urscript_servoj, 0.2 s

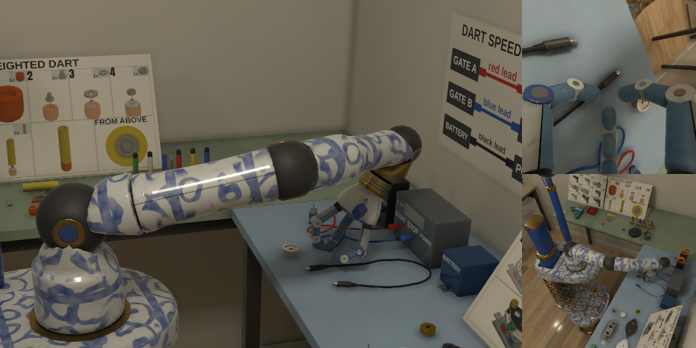R joints 22 76 67 53 -46 108 -83, 548 43 33, -54 9 -84, -27 92 28, 24, tips 0 -20 133, 17 10 132, -17 10 132. Torso joints 472. Base. Camera -169 -1089 722, 42 83 -37, 90 -44 3
servoj([0.3815, 1.3322, 1.1741, 0.9191, -0.7952, 1.8842, -1.4484])
rq_move(211)
set_thumb([0.000, -0.020, 0.133])
set_index([0.017, 0.010, 0.132])
set_middle([-0.017, 0.010, 0.132])
set_torso([0.472])
set_base([0.000, 0.000, 0.0000])

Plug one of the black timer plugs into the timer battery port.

servoj([0.3865, 1.3328, 1.1717, 0.9294, -0.7959, 1.8795, -1.4447])
set_middle([-0.017, 0.010, 0.133])
set_base([0.000, 0.000, -0.0005])
